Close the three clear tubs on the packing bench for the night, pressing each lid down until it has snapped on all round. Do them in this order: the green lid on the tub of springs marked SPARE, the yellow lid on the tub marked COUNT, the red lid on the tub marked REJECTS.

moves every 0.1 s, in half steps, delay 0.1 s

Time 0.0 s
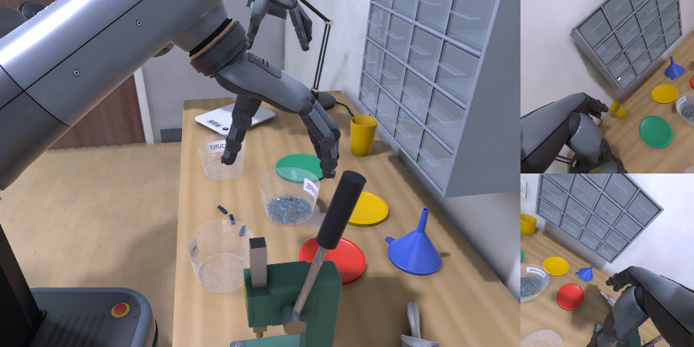C532 R504559365501600500600499499096t517487622i529606624m506607625r482607621e430538295 L506554472500600500400500501096t517513622i529394623m506393625r482393621e430561521

hold
Rt500499499i500502499
Rt500492497i501509496m500505498r500502499
Rt500484492i502516491m500513492r499510495
Rt500480488i502521485m500519487r499513492
Rt500483488i502518486m500518486r498520485
Rt500490491m500513489
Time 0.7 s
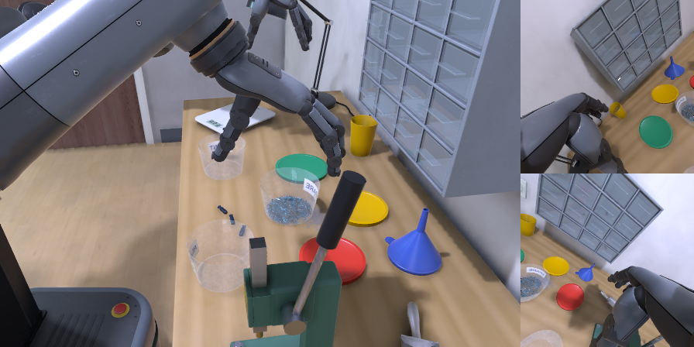C532 R504559365501600500600499499096t517473615i531619617m506618618r481615617e430538295 L506554472500600500400500501096t517513622i529394623m506393625r482393621e430561521

Ri501505494m500506494
Rr500504496
Rt500500499i500498501m500500501r500500501
R501504508t500505503i499495504m500496505r500496504 L497492503e495490506
R504512522500498500500 L495480506e491470513
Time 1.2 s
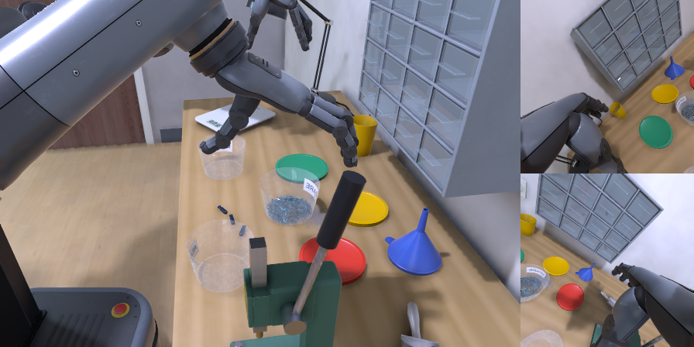C532 R504559365501600500600499499096t517463606i532629607m506631607r480630605e430538295 L506554472500600500400500501096t517513622i529394623m506393625r482393621e430561521

R508524545500496500500t500505504i500496503m500494504r501495504 L491464510e484450521
R513534570500494500500i500500501m500498501 L484448515e481442521
R517542587500492500500t500510506i500495503m500496501 L483448517
R517546595501492499500t500501502i500501500m500499500 L485462514e491474508
R519546597500492497500t500507504i500496502m500497502 L492480509e486478509
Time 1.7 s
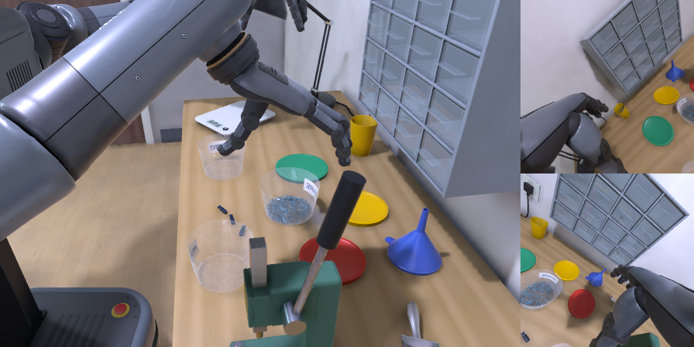C532 R507567380500600500600500503096t517470611i531624611m506625612r480624610e440542303 L503544475500600500400500501096t517513622i529394623m506393625r482393621e427550525

R519546597500492497500t500496499i500500501m500500501 Le493486505
R517544598501492499500t500502501i500497501
R517546598500492500500t500496498i500502499m500501500
R517548598501492499500i500501500
R519548597501492499500
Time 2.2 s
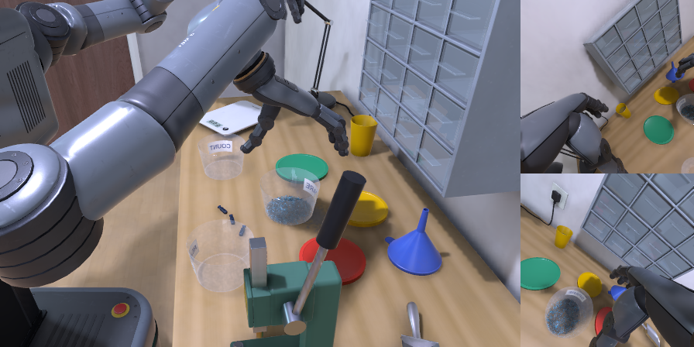C532 R512579407501600500599499511096t517473614i531621613m506624614r480624610e453547322 L502541476500600500400500501096t517513622i529394623m506393625r482393621e426547526

R517548595501492499500t500498499
R517550595501492499500
R519552594501492499500t500499500e512524583
R519556594501492499500e507526589
R517556587501492499500e499526579
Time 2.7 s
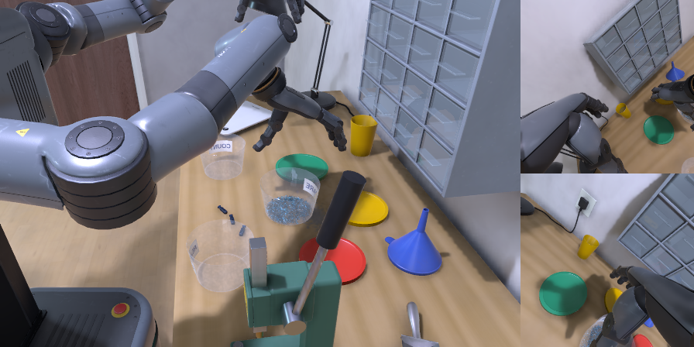C532 R517593434501600500598499518096t517470612i531623613m506624614r480624610e459552345 L502541476500600500400500501096t517513622i529394623m506393625r482393621e426547526

R516556581501492499500e495520578
R514548563501494499500
R508534542
R506518521503498497500
R502506507
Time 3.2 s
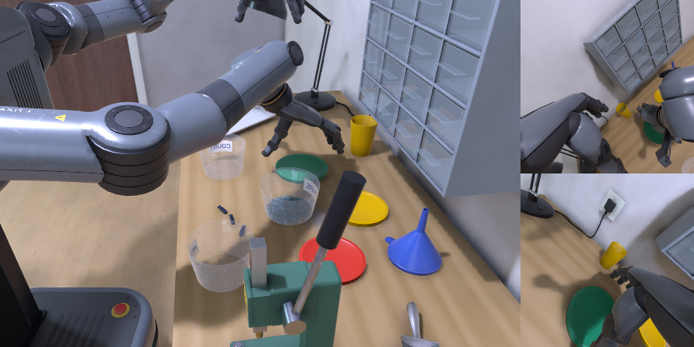C532 R521607453501600500597499524096t517469613i531623613m506624614r480624610e459557365 L502542476500600500400500501096t517513622i529394623m506393625r482393621e426547526

hold
R501500499
R501500499
R500506500
R500516500
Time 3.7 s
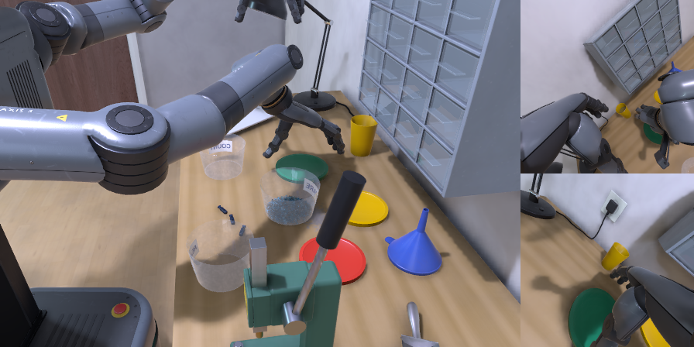C532 R521608454502600501597497525096t517469613i531623613m506624614r480624610e458557366 L502541476500600500400500501096t517513622i529394623m506393625r482393621e426547526

R500524500
R500528500i500498501r500499501
R500526500t500506504i499493505m500494505r501494505
R500520500t500512506m500489508r501489507
R500512500499500501500i499494504m500492505r501494504
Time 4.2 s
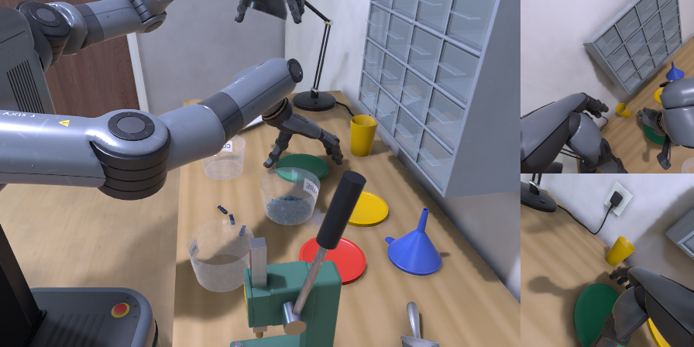C532 R521614454502600501597498525096t517472614i531619616m506621616r481621613e458560366 L502541476500600500400500501096t517513622i529394623m506393625r482393621e426547526

R500508500i499494503m500494503r501494503
Rt500495498i500497501m500500499
Rt500496499i500497502m500500499r500495503
R500504500t500497499i500497501m500498500r500499501
R500512500499500501500t500502501m500498501
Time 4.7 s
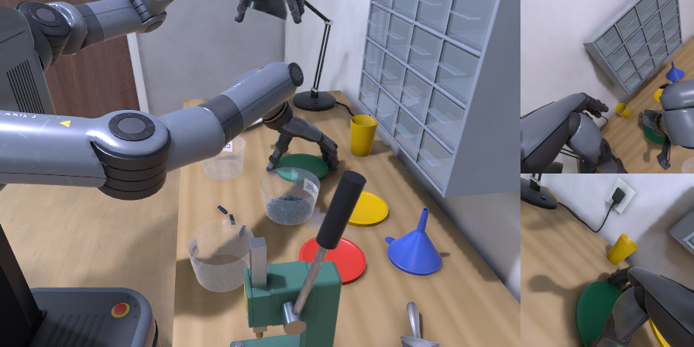C532 R521616454502600500597499525096t517477617i530613619m506615619r481613618e457560367 L502541476500600500400500501096t517513622i529394623m506393625r482393621e426547526

R500518500t500508502i500496502m500496503
R500524500t500504501i500503499m500501501
R500526500t500508503i500498502m500497503r501494503
Rt501511505i500503499m500491505r501488503
Rt501514506m500490505
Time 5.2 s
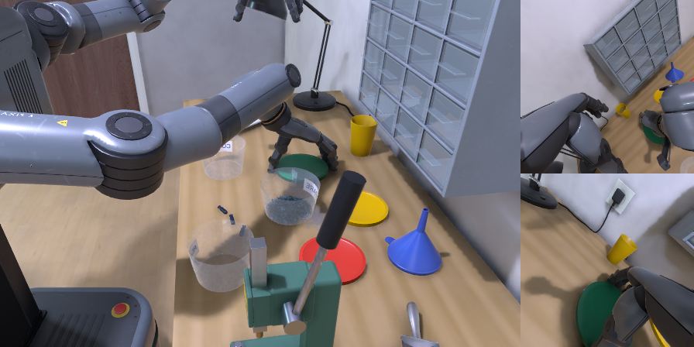C532 R521616454504600500597497524096t516479618i530611621m506614620r482610619e457560368 L501541475500600500400500501096t517513622i529394623m506393625r482393621e426547526

Rt501505503m500489505r500496501
Rt501492496m500488504r500500501
hold
R499528499498500509500m500488503
Rm500489503
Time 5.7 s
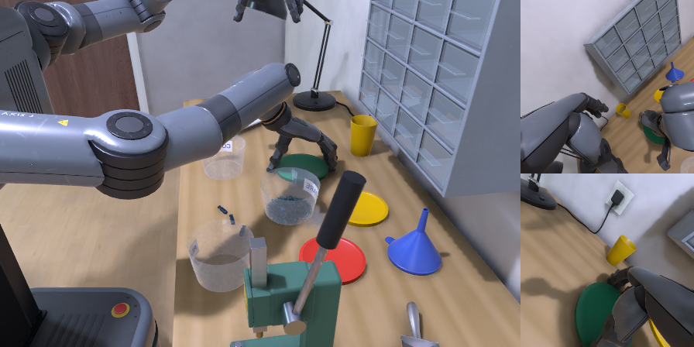C532 R522616454505600500597495524096t517473616i530613620m506612621r482605621e457560368 L502541475500600500400500501096t517513622i529394623m506393625r482393621e426547526

hold
Rm500490503
hold
Rt500499499i500498501m500501500r500502500
Rt500502501i500496502
Rt500505503i500494502m500500501r500501500
Rr500499500
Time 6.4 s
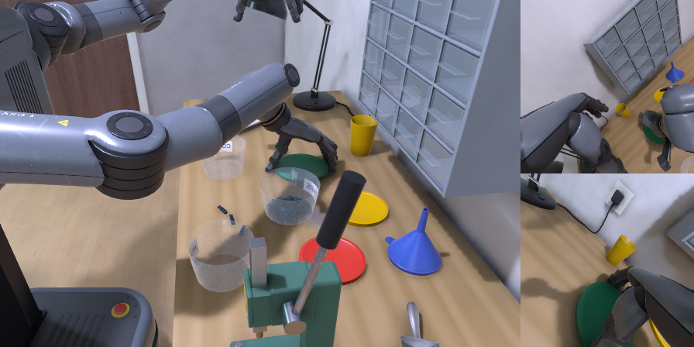C532 R522617454505600500597495524096t517472615i530612620m506613620r482607621e457560368 L501541476500600500400500501096t517513622i529394623m506393625r482393621e425547526

Rm500498502
R501522499
R501516499
R499508499t500508503i499492504m500490505r500499500
R499498499500498506500t500510503
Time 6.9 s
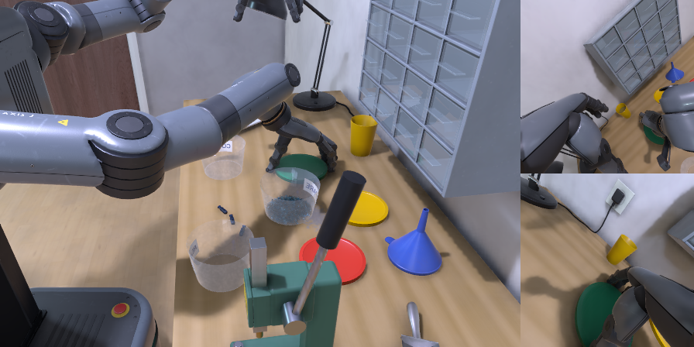C532 R521616454504600500597496524096t517475617i529609621m506614620r482606621e457560368 L501541475500600500400500501096t517513622i529394623m506393625r482393621e425547526

R499486499t500509502
R499474499502500504500t500507502i499493503r500499500 L500500500
R500464500i499492503
R500462500e503488500
R500470500r500499500e501494501
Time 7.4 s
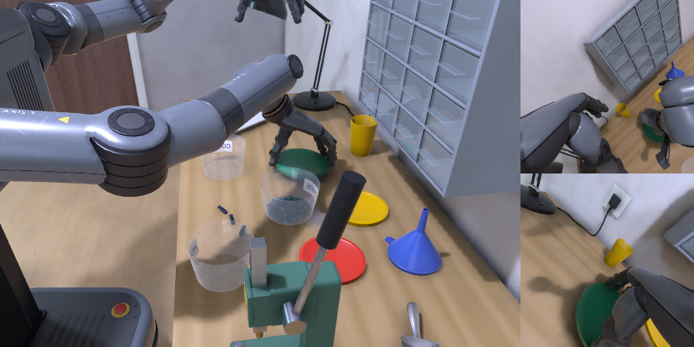C532 R521611454502600501597498524096t517481619i529606623m506610624r482605621e458558366 L502541476500600500400500501096t517513622i529394623m506393625r482393621e426547526

R500480500
R499488499
hold
hold
R500502500
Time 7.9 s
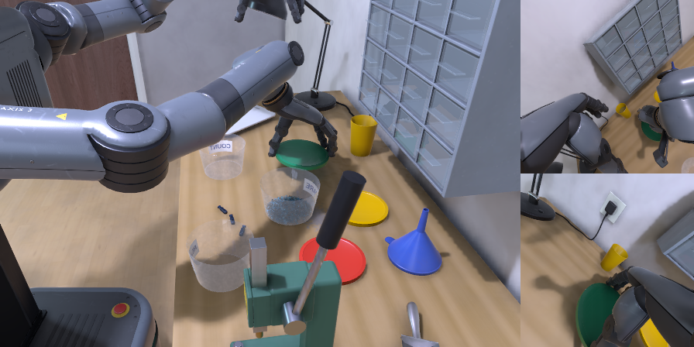C532 R521606454502600501597498524096t517481619i529606624m506610624r482604621e458557366 L502541476500600500400500501096t517513622i529394623m506393625r482393621e425547526

R500510500
R499520499
R499528499t499507502m500495501r500499500
R497532500t500505502i500495502m500496501
R497528500t500502500i500498500m500499500
